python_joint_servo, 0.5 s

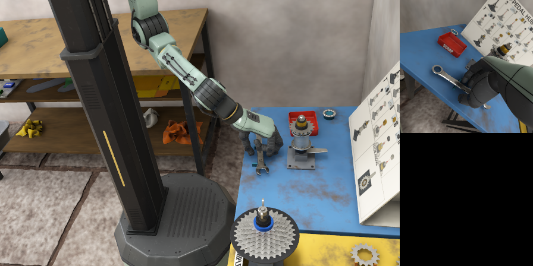R joints 51 -3 86 33 -65 -65, 423 -242 839, -1 0 -100, 100 9 -1, 34, tips 20 30 149, 31 82 150, 8 83 150, -13 48 80. Torso joints 839. Base. Camera 491 -1179 1679, -20 76 -62, 98 14 -14
arm.servo_j([0.882, -0.046, 1.504, 0.575, -1.133, -1.134])
arm.gripper.move(0.034)
arm.move_thumb(0.020, 0.030, 0.149)
arm.move_index(0.031, 0.082, 0.150)
arm.move_middle(0.008, 0.083, 0.150)
arm.move_ring(-0.013, 0.048, 0.080)
torso.move(0.839)
base.move(0.000, 0.000, 0.000)

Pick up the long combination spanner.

arm.servo_j([0.884, -0.050, 1.519, 0.576, -1.140, -1.131])
arm.gripper.move(0.033)
arm.move_thumb(0.019, 0.029, 0.149)
arm.move_index(0.031, 0.081, 0.150)
arm.move_middle(0.008, 0.082, 0.150)
arm.move_ring(-0.013, 0.049, 0.080)
